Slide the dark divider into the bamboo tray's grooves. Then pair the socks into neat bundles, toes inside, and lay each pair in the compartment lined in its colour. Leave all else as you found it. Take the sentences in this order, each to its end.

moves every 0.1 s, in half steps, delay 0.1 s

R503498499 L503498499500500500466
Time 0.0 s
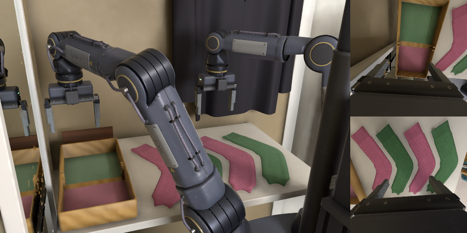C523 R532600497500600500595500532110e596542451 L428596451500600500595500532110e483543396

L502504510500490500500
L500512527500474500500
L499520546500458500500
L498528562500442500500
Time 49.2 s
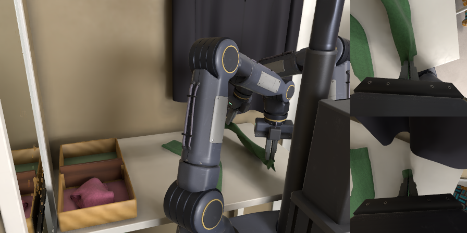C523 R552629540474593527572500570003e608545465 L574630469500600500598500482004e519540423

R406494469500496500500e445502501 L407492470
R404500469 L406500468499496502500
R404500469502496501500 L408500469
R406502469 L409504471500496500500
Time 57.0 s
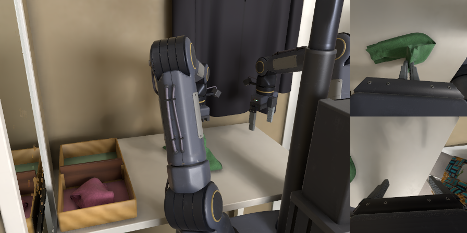C523 R582626527499600501574500567110e614543460 L515626496500600499546499411005e496540423

L493546535500490500500
L497546523500496500500
L497548519
L496548516
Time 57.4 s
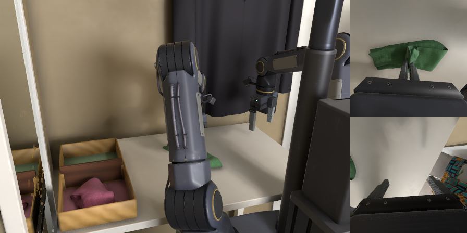C523 R582626527499600500574500567110e614543460 L514637504500600499552499415005e499544434

L497542514500500500539
L499522506
L500504500
L501496498
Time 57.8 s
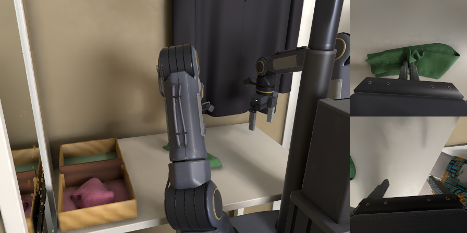C523 R582626527499600500574500567110e614543460 L513644506500600499552499415010e500547440

hold
hold
hold
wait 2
L499472502
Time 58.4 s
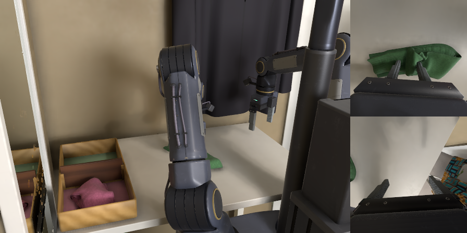C523 R582626527499600500574500567110e614543460 L513644506500600499552499415043e500547440

L504446497503506499500
L524448463503520499500
L544464424500534500500
L553476406502540501500e497472431
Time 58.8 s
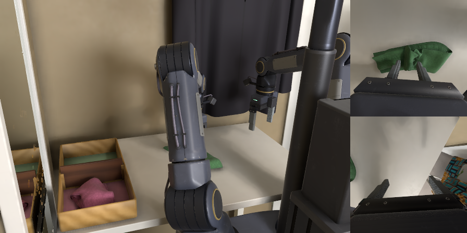C523 R582626527499600500574500567110e614543460 L516635504501600500546500411044e499544434

L554484408502540501500
L544490424500534500500
L530492446500524500500
L516496472
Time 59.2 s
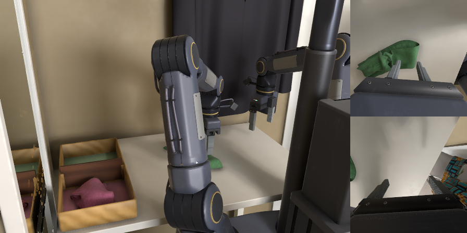C523 R582626527499600500574500567110e614543460 L526632485500600501519501402044e497539420

hold
L501500498498500499500
hold
hold
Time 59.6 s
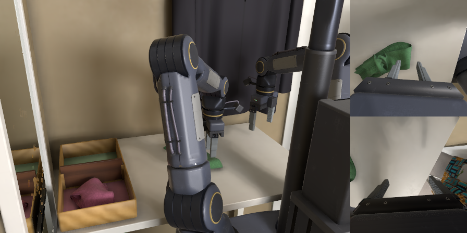C523 R582626527499600500574500567110e614543460 L528631481500600501515501401044e497539418

L495520504500498500500
L492540512499494502500
L492548512499494502500
L495544504
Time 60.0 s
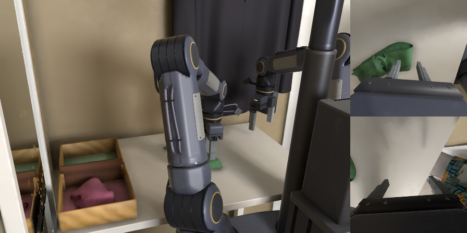C523 R582626527499600500574500567110e614543460 L528636483500600500517500401044e498539421

L497540501500498500500
L498534499500498500460
L498520499500500500460
L499506497500500500460
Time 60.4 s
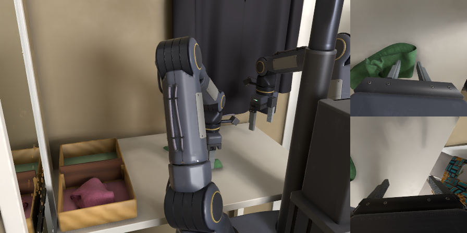C523 R582626527499600500574500567110e614543460 L527644484500600499519500402044e500541426

hold
L499502497500500500500
L499502497500502500490
L500502496500502500493
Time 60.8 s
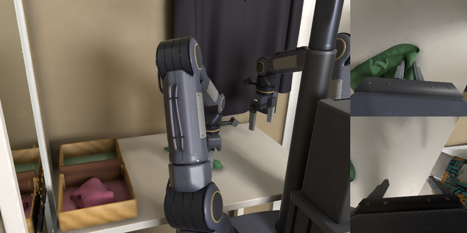C523 R582626527499600500574500567110e614543460 L527646484500600500519500402014e500541427

hold
hold
hold
L499502497500500500491
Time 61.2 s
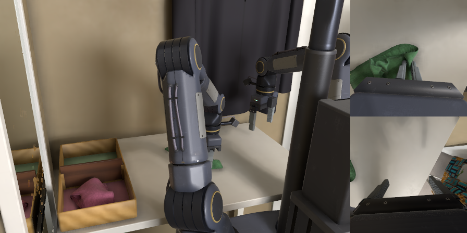C523 R582626527499600500574500567110e614543460 L527646484500600500518500402018e499541426

L499502497498500499495
hold
hold
L499502497499500502500
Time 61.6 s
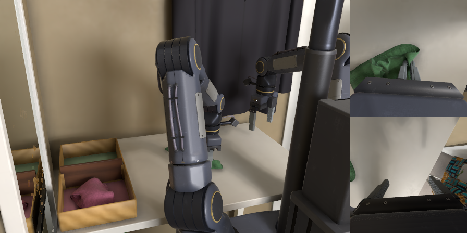C523 R582626527499600500574500567110e614543460 L527646484500600500518500402006e499541427

hold
hold
hold
L493476505500494500500
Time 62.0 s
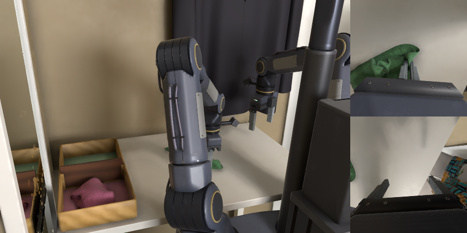C523 R582626527499600500574500567110e614543460 L527646484500600500518500402006e500541427

L483450516500486500500
L475432527500476500500
L468430535500470500500
L466442541500466500500
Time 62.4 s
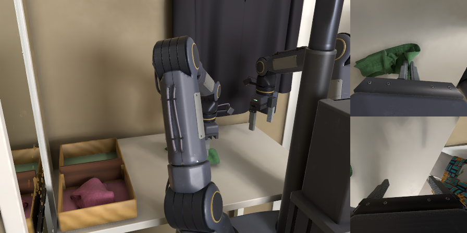C523 R582626527499600500574500567110e614543460 L524637488500600500528500404006e498540424

L464462540500466500500
L466478541500466500500
L466486539502464501500
L467496537502464501500
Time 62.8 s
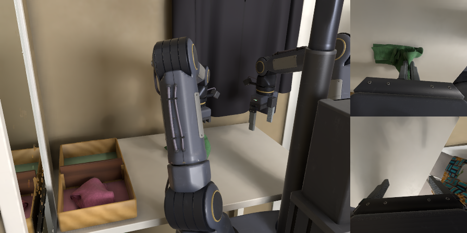C523 R582626527499600500574500567110e614543460 L516628497500600499552499414006e497541426

L468504535500466500500e512510529
L469512534500464500500
L472516533502464501500
L471518535502466501500
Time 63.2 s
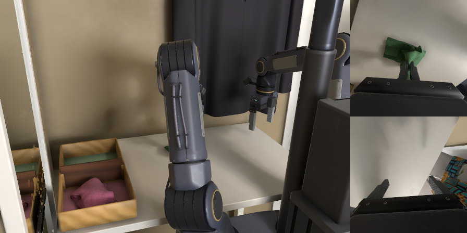C523 R582626527499600500574500567110e614543460 L508629506500600500575500434006e500543432

L472520533500468500500
L474530529500474500500
L476538526500482500500
L480540521502490501500
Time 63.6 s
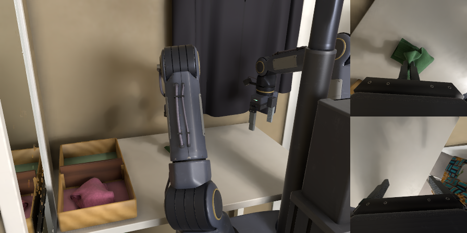C523 R582626527499600500574500567110e614543460 L502635514500600499587499452006e500547440

L486538515502496501534
L492522507
hold
hold
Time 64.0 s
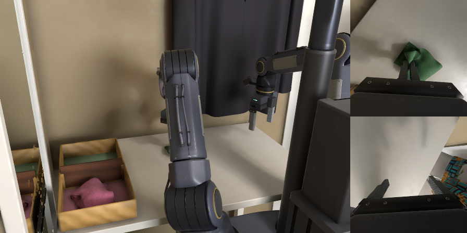C523 R582626527499600500574500567110e614543460 L500641517500600500589500454006e500551445

hold
hold
hold
hold
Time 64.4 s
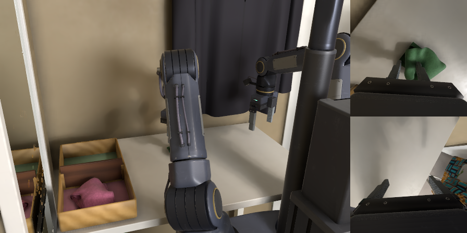C523 R582626527499600500574500567110e614543460 L500641517500600500589500454040e500551445

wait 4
L497468501500498500500
L497442501500492500536
L502444496500468500500
L509462491500442500500
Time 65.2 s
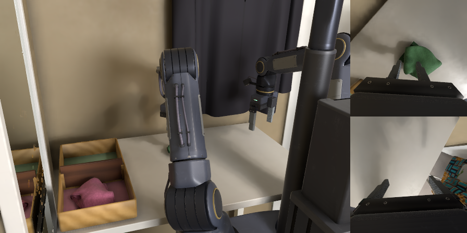C523 R582626527499600500574500567110e614543460 L499633517500600500592500460040e500549443

L513478489500428500500
L514484487500424500500
L514488487500424500500
L514490487502424501500e532492490
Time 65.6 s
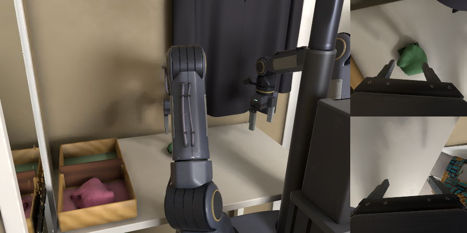C523 R582626527499600500574500567110e614543460 L502629515500600500599500512076e504547440

L512490486502426501500
L511490488500430500500
L509492491500446500500
L508494493500460500500
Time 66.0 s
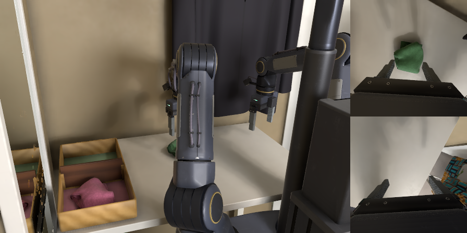C523 R582626527499600500574500567110e614543460 L505627512500600500579500561076e510545437

L503496495500480500500
L499498497500494500500
hold
hold
hold
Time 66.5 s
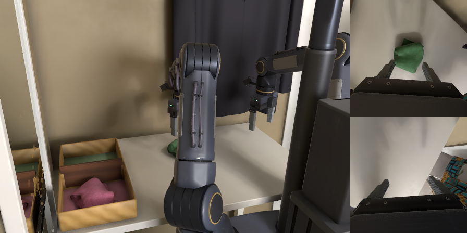C523 R582626527499600500574500567110e614543460 L505626512500600500570500571076e512545437

L503520495
L505540491
L505550491
L505550491
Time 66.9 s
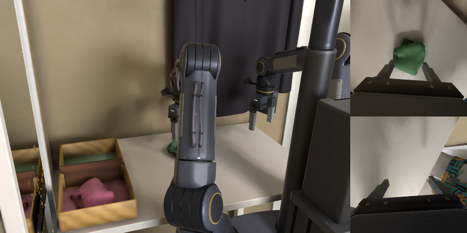C523 R582626527499600500574500567110e614543460 L506632511500600500570500571076e512545437

L503546495
L502540496501500498500
L501536498
L499530497500500500490
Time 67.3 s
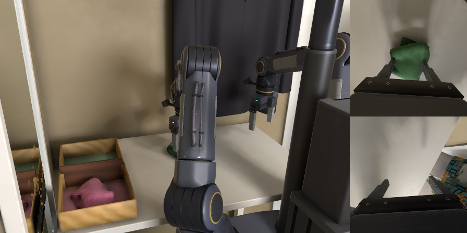C523 R582626527499600500574500567110e614543460 L507642510500600500570500571076e513547440

L499518497500500500490
L501508498500500500490
L501506498500500500490
L501506498500500500490
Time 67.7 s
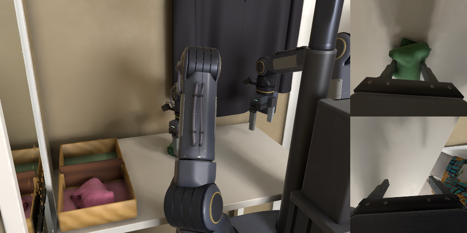C523 R582626527499600500574500567110e614542460 L507645510500600500570500571060e513548442

L501504498500500500490
L500504500501500498490
L500506500503500499490
L501504498502500501490
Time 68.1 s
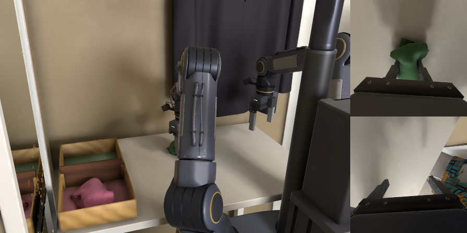C523 R582626527499600500574500567110e614543460 L506645510500600500570500571042e513548442

L501504498500500500490
L501506498501500498490
L499506497501500498490
L499506497500500500490
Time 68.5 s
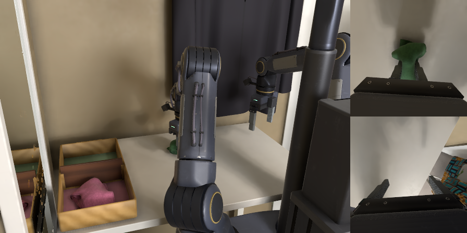C523 R582626527499600500574500567110e614543460 L507645510500600500570500571027e513548442

L501506498500500500490
L501506498500500500490
L501506498500500500490
L499494497500500500490
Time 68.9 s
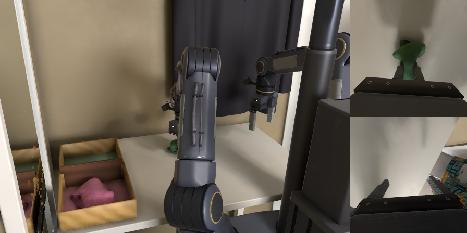C523 R582626527499600500574500567110e614543460 L506645510500600500570500571021e513548442

L497468496500500500490
L489438495500500500490
L476412490502502501491e487478464
L457410483500506500500e477478461
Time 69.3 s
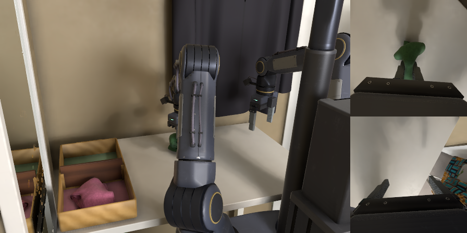C523 R582626527499600500574500567110e614543460 L505636510500600500571500571019e512546439

L433430472500512500500e464482466
L414458467500514500500
L402480463500516500500
L400494462500520500500
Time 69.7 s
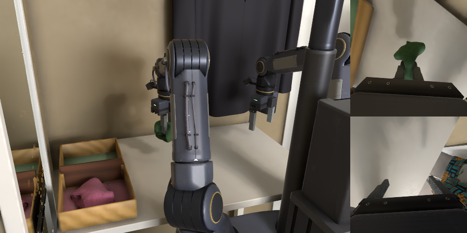C523 R582626527499600500574500567110e614543460 L489623504500600501577499564019e504542430

L398498461500520500500
L398498461499520502500
L400498462499520502500
L398500461500520500500
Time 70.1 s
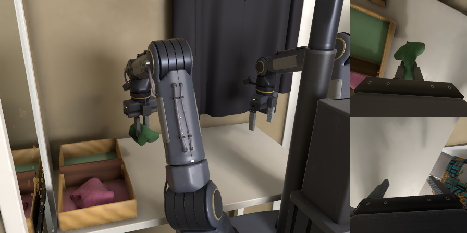C523 R581626527499600500574500567110e614543460 L470623497500600500584500554019e494541426

L400500462500520500500
L398498461500520500500
L400498462500520500500
L406510465501518503500
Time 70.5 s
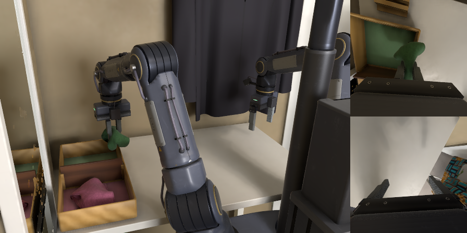C523 R581626527499600500574500567110e614543460 L444623488501600500592499539018e485543424

L419536470501516503500e474518520
L439560478499512502500
L464578486
L489576495
